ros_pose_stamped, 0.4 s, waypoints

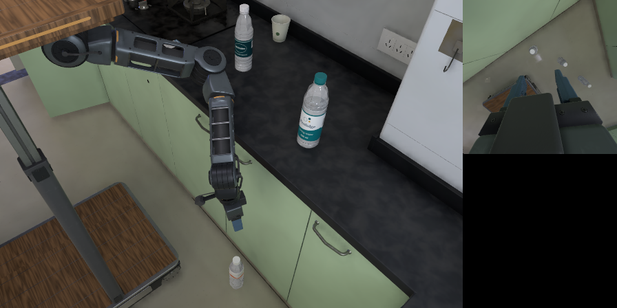R 498 -501 620, 11 -7 -99, -35 -93 2, 60. Camera 100 -1005 1643, 41 53 -74, 79 -62 -1
pose: {position: {x: 0.4978, y: -0.5014, z: 0.6200}, orientation: {x: 0.982, y: -0.179, z: 0.062, w: 0.023}}
gripper: {position: 0.0600}

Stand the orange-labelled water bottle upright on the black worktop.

pose: {position: {x: 0.4873, y: -0.5462, z: 0.4838}, orientation: {x: 0.961, y: -0.260, z: 0.089, w: 0.038}}
